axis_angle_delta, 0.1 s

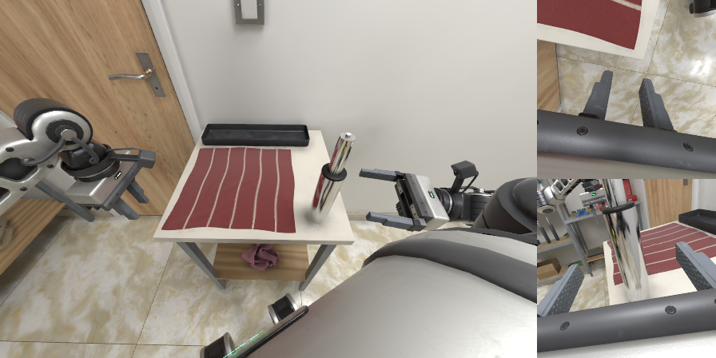R 217 -342 132, 64 77 0, 77 -64 0, 110. L 448 122 97, 0 0 -100, -86 51 0, 33. Base. Head -28 48. Camera 110 -37 442, 59 -31 -74, -47 -88 0

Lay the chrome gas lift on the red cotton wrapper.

right position: 1.2 1.4 -0.6; rotation: 0.79 0.61 0.05 0.1
left position: 0.0 0.0 0.0; rotation: -0.79 -0.37 -0.49 0.3
base: 0.0 0.0 0.0
